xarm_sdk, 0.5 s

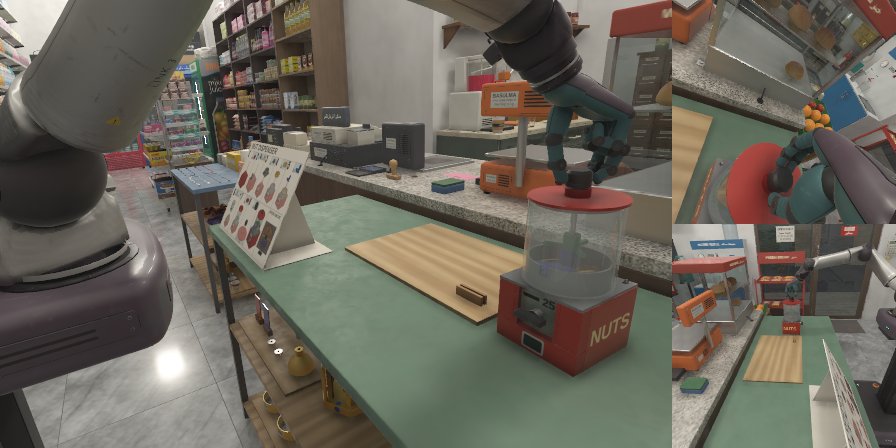R 676 -207 264, -1 -1 -100, 91 -41 -1, 31, tips 14 24 124, 23 70 125, 6 70 125, -9 40 60, -21 39 55. Base. Camera 128 -511 391, 45 84 -31, 87 -50 -7
arm.set_servo_cartesian([676.4, -206.9, 264.4, -179.4, 0.8, 65.5])
arm.set_gripper_position(274)
arm.move_thumb(14.1, 23.9, 123.9)
arm.move_index(22.7, 69.9, 125.0)
arm.move_middle(5.8, 69.7, 124.7)
arm.move_ring(-9.5, 40.1, 60.3)
arm.move_little(-21.5, 39.1, 54.6)
base.move(0.0, 0.0, 0.0)

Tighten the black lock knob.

arm.set_servo_cartesian([677.6, -208.0, 265.2, -179.7, 0.0, 38.9])
arm.set_gripper_position(91)
arm.move_thumb(16.7, 41.6, 119.9)
arm.move_index(22.3, 62.1, 124.0)
arm.move_middle(5.9, 61.3, 122.3)
arm.move_ring(-10.0, 40.7, 59.8)
arm.move_little(-20.4, 40.7, 54.8)
base.move(-0.1, 0.0, 0.0)
